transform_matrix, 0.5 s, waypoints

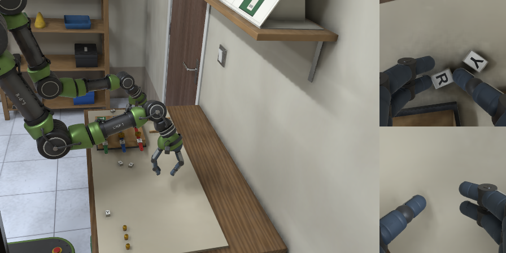R 601 -206 126, -12 -17 -98, -96 28 7, 35, tips 0 -27 146, 12 26 147, -12 25 147. L 580 394 32, -1 34 -94, 96 -26 -11, 20, tips 0 19 145, 12 -17 146, -12 -18 146. Base. Camera 320 -1244 957, 28 82 -51, 96 -27 10
right matrix: -0.267 -0.957 -0.117 0.601 -0.945 0.284 -0.166 -0.206 0.192 0.067 -0.979 0.126; gripper: 0.035; thumb: 0.000 -0.027 0.146; index: 0.012 0.026 0.147; middle: -0.012 0.025 0.147
left matrix: 0.287 0.958 -0.014 0.580 0.901 -0.265 0.344 0.394 0.326 -0.111 -0.939 0.032; gripper: 0.020; thumb: 0.000 0.019 0.145; index: 0.012 -0.017 0.146; middle: -0.012 -0.018 0.146
base: 0.000 0.000 0.000

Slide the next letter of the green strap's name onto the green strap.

right matrix: -0.267 -0.957 -0.117 0.600 -0.945 0.284 -0.166 -0.206 0.192 0.067 -0.979 0.126; middle: -0.012 0.026 0.147
left matrix: 0.288 0.957 -0.019 0.578 0.901 -0.264 0.343 0.394 0.324 -0.116 -0.939 0.037; gripper: 0.000; thumb: 0.000 0.012 0.143; index: 0.012 -0.012 0.145; middle: -0.012 -0.012 0.145
